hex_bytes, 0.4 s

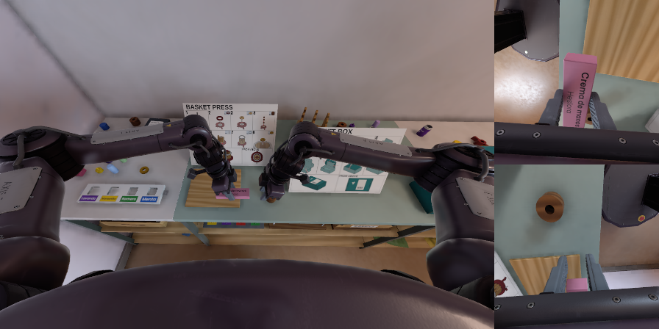R 62 562 268, -25 97 0, 0 0 -100, 26. L -57 563 273, 25 96 -12, 0 13 99, 36. Base. Head 0 54. Camera 699, 0 81 58, 100 0 0

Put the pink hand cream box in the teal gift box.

8038047FE800800800C407FD7FC7FF800800800B197D93807F8800800
